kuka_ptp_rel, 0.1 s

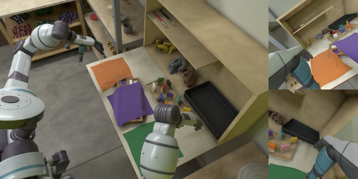R joints 121 49 -60 100 -122 96 -126, 836 -266 139, 0 0 -100, 98 -21 0, 119, tips 21 -14 152, 30 130 154, 6 130 155. L joints 83 78 -10 130 79 -94 41, 581 393 176, 6 -1 -100, -100 0 -6, 119, tips 21 14 152, 30 -130 154, 6 -130 154. Torso joints 276. Base. Camera 418 -595 1088, 26 55 -80, 90 -43 0

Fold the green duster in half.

R: PTP_REL {A1 -0.14, A2 0.05, A3 -0.04, A4 0.06, A5 -0.04, A6 -0.10, A7 0.04}
L: PTP_REL {A1 2.21, A2 -0.25, A3 -2.53, A4 0.12, A5 0.09, A6 0.14, A7 0.69}
SET_torso({t1 1.3})
